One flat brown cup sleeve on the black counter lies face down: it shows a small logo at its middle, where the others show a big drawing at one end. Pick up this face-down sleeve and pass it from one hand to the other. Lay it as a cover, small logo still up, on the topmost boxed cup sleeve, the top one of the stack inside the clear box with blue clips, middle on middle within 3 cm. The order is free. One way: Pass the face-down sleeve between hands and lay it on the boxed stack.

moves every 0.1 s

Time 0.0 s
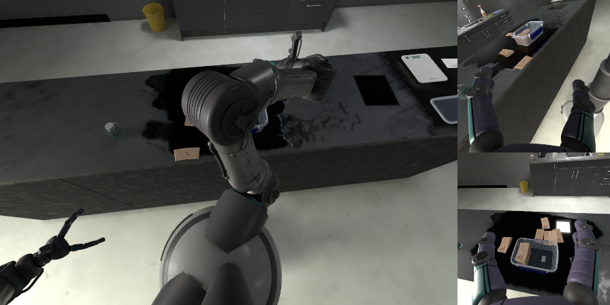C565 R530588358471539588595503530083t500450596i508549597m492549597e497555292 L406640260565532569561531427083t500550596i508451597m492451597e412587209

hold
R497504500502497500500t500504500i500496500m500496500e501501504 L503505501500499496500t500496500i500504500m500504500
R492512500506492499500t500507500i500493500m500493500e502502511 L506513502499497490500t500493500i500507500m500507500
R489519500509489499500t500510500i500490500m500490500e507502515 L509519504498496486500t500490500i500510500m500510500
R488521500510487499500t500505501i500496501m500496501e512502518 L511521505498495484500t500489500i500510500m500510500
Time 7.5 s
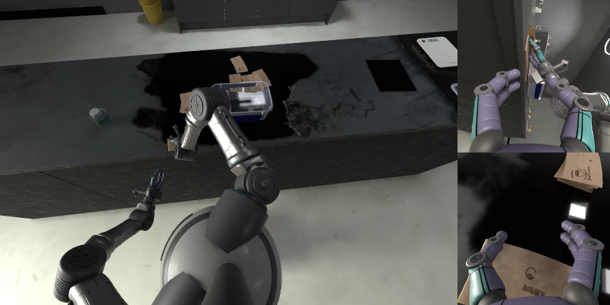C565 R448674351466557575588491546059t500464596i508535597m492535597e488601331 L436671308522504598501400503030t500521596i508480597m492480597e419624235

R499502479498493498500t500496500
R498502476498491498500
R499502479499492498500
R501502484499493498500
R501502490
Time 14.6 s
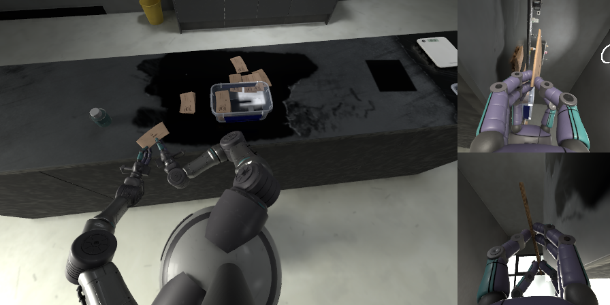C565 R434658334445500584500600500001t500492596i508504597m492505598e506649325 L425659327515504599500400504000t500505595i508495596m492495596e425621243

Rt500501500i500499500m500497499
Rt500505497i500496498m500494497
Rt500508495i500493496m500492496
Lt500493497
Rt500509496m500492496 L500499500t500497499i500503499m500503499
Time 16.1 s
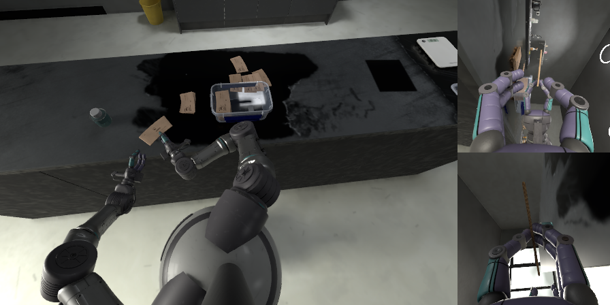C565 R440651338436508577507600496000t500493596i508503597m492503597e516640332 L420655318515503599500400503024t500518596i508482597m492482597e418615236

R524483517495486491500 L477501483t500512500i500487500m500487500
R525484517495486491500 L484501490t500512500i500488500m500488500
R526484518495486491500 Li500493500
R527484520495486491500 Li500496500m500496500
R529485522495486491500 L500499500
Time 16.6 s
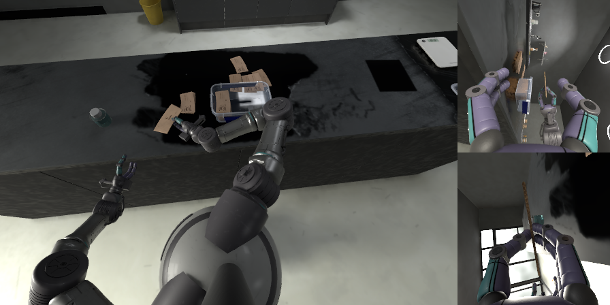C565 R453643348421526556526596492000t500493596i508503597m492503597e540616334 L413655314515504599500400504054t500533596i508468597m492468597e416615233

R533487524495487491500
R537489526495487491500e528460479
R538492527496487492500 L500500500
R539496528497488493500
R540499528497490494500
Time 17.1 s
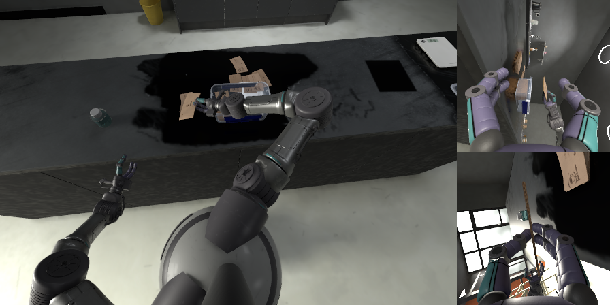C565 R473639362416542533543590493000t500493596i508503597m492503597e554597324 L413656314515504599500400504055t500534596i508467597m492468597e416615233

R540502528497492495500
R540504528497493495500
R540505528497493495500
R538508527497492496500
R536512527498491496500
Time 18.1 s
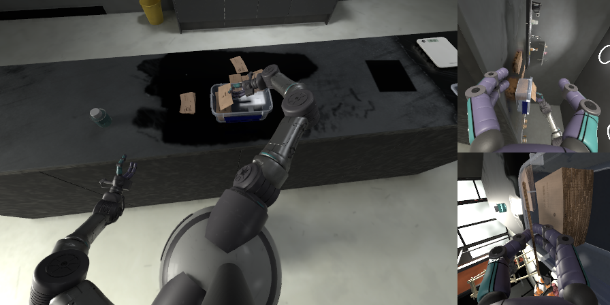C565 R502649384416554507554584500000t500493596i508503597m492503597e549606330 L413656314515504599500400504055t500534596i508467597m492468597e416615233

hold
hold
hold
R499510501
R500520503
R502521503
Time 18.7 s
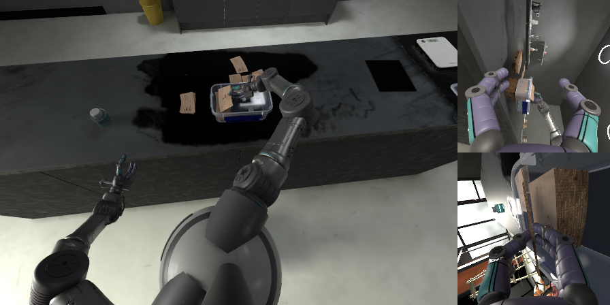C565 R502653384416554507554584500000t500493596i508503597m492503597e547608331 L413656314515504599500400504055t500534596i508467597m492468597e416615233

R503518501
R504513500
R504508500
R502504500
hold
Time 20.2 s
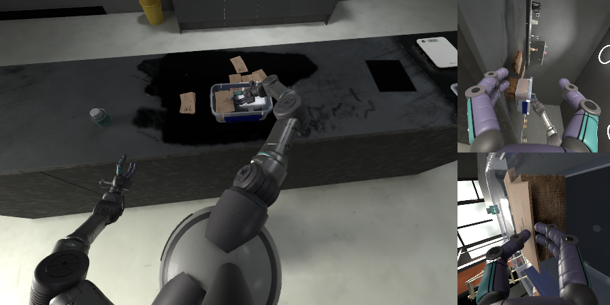C565 R505661385416554507554584500007t500490596i508508597m492508597e545613332 L413656314515504599500400504055t500534596i508467597m492468597e416615233

R505499501i500509500m500509500
R506499501t500495500
R508497502t500499500i500502500
R508495503t500501500
R504493503
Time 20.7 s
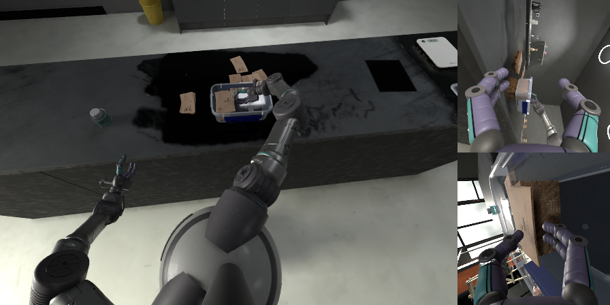C565 R508659386416554507554584500021t500483596i508515597m492515597e545613332 L413656314515504599500400504055t500534596i508467597m492468597e416615233

R498492502500501500500
R491495501
R487497500
R487499499
R490500499
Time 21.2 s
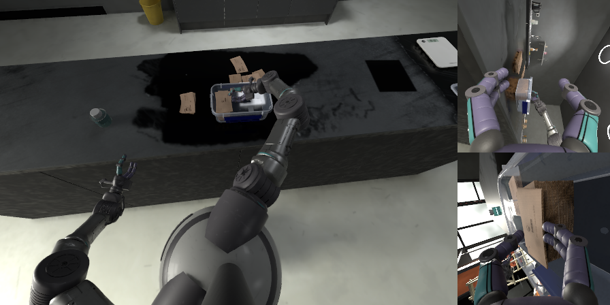C565 R503657386416554508554584500020t500484596i508515597m492515597e545612332 L413656314515504599500400504055t500534596i508467597m492468597e416615233

R494499499
R498499500
hold
hold
R502493498t500498500i500502500m500502500
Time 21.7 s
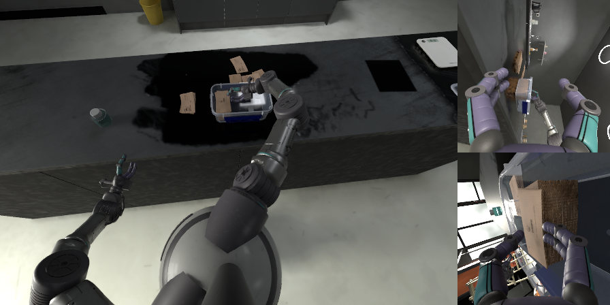C565 R502657386416554508554584500020t500484596i508515597m492515597e545612332 L413656314515504599500400504055t500534596i508467597m492468597e416615233

R505484496t500495500i500506500m500506500
R505474491500503500500t500491500i500509500m500509500
R503467486500507500500t500489500i500511500m500511500
R501466482500509500500t500489500i500511500m500511500
R500469482500509500500e515466478
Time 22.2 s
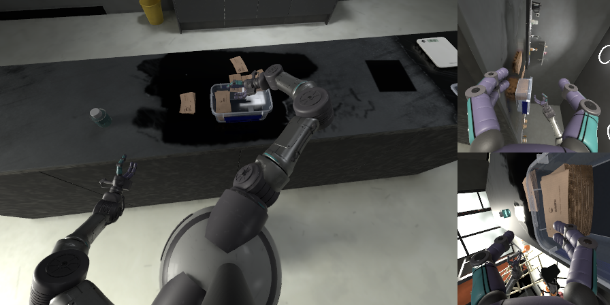C565 R504642380418554517554584494046t500471596i508528597m492528597e554599325 L413656314515504599500400503055t500534596i508467597m492468597e416615233

R500481488e507478486
R499494495500502500500
hold
Ri500501500
hold
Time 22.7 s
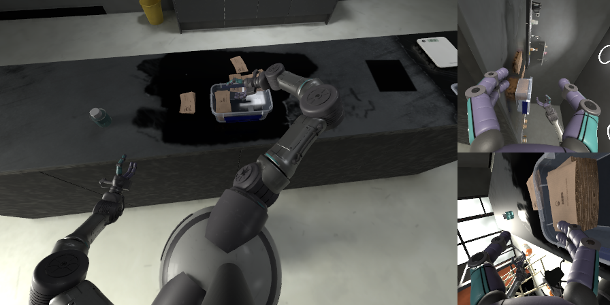C565 R504638378419555520554584492051t500468596i508531597m492531597e556593321 L413655314515504599500400504055t500534596i508467597m492468597e416615233

hold
hold
hold
hold
hold
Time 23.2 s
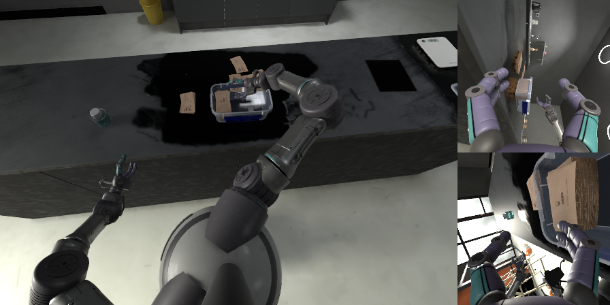C565 R504638378418555519554584492051t500468596i508531597m492531597e556593321 L413655314515504599500400504055t500534596i508467597m492468597e416615233

done
